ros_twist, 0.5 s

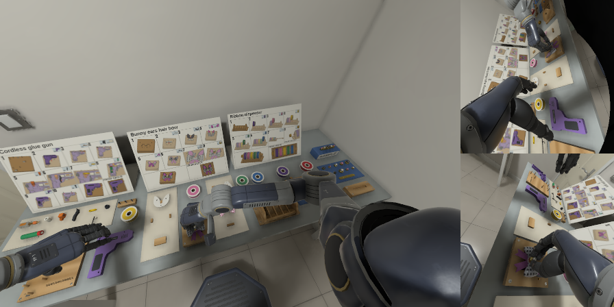R 345 58 55, 0 0 -100, 30 95 0, 4, tips 15 37 124, 23 56 125, 6 57 125, -10 43 56, -22 41 51. L 310 353 179, 27 17 -95, -43 90 4, 96, tips 15 12 123, 21 -106 124, 4 -106 125, -13 -107 122, -28 -104 102. Base. Camera 110 -20 688, 66 -18 -73, -26 -96 0

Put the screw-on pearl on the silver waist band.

right_twist: {linear: {x: 0.000, y: 0.000, z: 0.002}, angular: {x: 0.01, y: -0.01, z: -1.84}}
right_gripper: {position: 0.000}
right_thumb: {thumb_x: 0.000, thumb_y: 0.000, thumb_z: 0.000}
right_index: {index_x: 0.000, index_y: 0.000, index_z: 0.000}
right_middle: {middle_x: 0.000, middle_y: 0.000, middle_z: 0.000}
right_ring: {ring_x: 0.000, ring_y: 0.000, ring_z: 0.000}
right_little: {little_x: 0.000, little_y: 0.000, little_z: 0.000}
left_twist: {linear: {x: 0.000, y: 0.000, z: 0.000}, angular: {x: 0.00, y: 0.00, z: 0.00}}
left_gripper: {position: 0.096}
left_thumb: {thumb_x: 0.000, thumb_y: 0.000, thumb_z: 0.000}
left_index: {index_x: 0.000, index_y: 0.000, index_z: 0.000}
left_middle: {middle_x: 0.000, middle_y: 0.000, middle_z: 0.000}
left_ring: {ring_x: 0.000, ring_y: 0.000, ring_z: 0.000}
left_little: {little_x: 0.000, little_y: 0.000, little_z: 0.000}
cmd_vel: {linear: {x: 0.000, y: 0.000}, angular: {z: 0.000}}
